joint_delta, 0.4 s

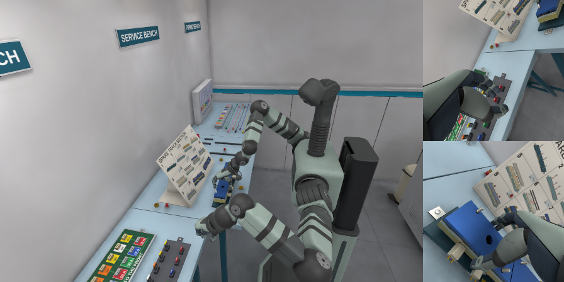R joints 131 2 61 114 62 8 18, 461 2 70, 0 -1 -100, 100 2 0, 69, tips 12 -2 105, 20 80 106, 5 80 105, -8 35 51. L joints 146 84 63 112 78 -14 -83, 428 374 152, 0 0 -100, -90 43 0, 24, tips 13 -21 104, 19 -57 105, 5 -57 105, -8 -34 55. Torso joints 671. Base. Camera 234 893 842, 26 -84 -48, -96 -26 -6

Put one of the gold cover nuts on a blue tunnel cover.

R534515518497507459485499t500500500i500500500m500500500r500499504 L500500500500500500500501t500500500i500500500m500500499r500500500
